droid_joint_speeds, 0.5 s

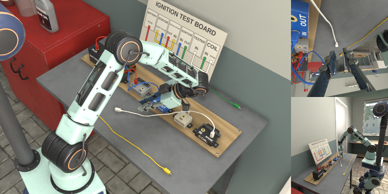R joints -18 44 -27 97 48 91 11, 416 147 98, -49 58 -65, -69 -72 -12, 24. Torso joints 342. Base. Camera -77 -603 1123, 38 56 -74, 83 -55 0

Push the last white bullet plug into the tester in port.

[0.13, 0.36, 0.18, -0.03, 0.27, 0.12, 0.13, 0.83, 0.000, 0.000, 0.000, 0.000]
